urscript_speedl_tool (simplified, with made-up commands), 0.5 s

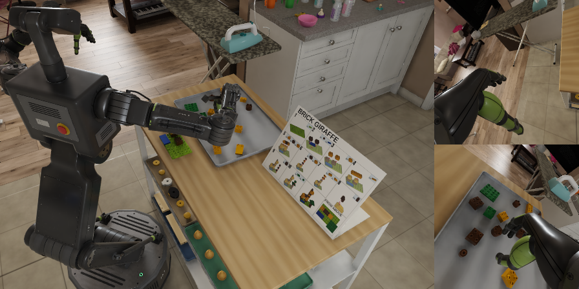R 13 990 1246, 1 100 -1, -26 1 96, 42, tips 15 18 124, 24 75 126, 6 76 125, -10 40 66, -22 39 59. L -599 735 1427, 0 100 0, -36 0 -93, 96, tips 15 12 123, 21 -106 124, 4 -106 125, -13 -107 122, -28 -104 102. Base. Camera 1070, 0 69 73, 100 0 0

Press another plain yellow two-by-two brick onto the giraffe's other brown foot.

right: speedl(in_tool([-0.144, -0.079, 0.034, 0.01, 0.01, 0.99]), a=5)
right: rq_move(142)
right: set_thumb([0.000, 0.000, 0.000])
right: set_index([0.000, 0.000, 0.000])
right: set_middle([0.000, 0.000, 0.000])
right: set_ring([0.000, 0.000, 0.000])
right: set_little([0.000, 0.000, 0.000])
left: speedl(in_tool([0.001, 0.000, 0.000, 0.00, 0.00, 0.00]), a=5)
left: rq_move(0)
left: set_thumb([0.000, 0.000, 0.000])
left: set_index([0.000, 0.000, 0.000])
left: set_middle([0.000, 0.000, 0.000])
left: set_ring([0.000, 0.000, 0.000])
left: set_little([0.000, 0.000, 0.000])
set_base([0.000, 0.000, 0.000])
